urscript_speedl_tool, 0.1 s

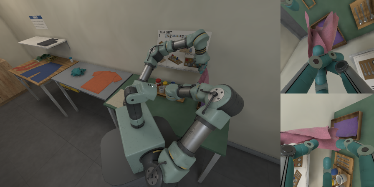R 299 577 633, 75 45 48, -49 87 -4, 40, tips 0 -28 147, 24 14 146, -24 14 146. L 359 496 729, 28 96 7, -81 20 56, 32, tips 0 -19 134, -6 22 134, 31 2 126. Base. Camera 892, -8 66 75, 99 13 0

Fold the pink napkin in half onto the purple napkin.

speedl(in_tool([-0.007, -0.010, 0.044, 0.11, 0.07, -0.04]), a=5) # right
rq_move(183) # right
set_thumb([0.000, 0.000, 0.000]) # right
set_index([0.000, 0.000, 0.000]) # right
set_middle([0.000, 0.000, 0.000]) # right
speedl(in_tool([0.000, 0.004, -0.001, 0.00, 0.00, 0.00]), a=5) # left
rq_move(168) # left
set_thumb([0.000, 0.000, 0.000]) # left
set_index([0.000, 0.000, 0.000]) # left
set_middle([0.000, 0.000, 0.000]) # left
set_base([0.000, 0.000, 0.00])
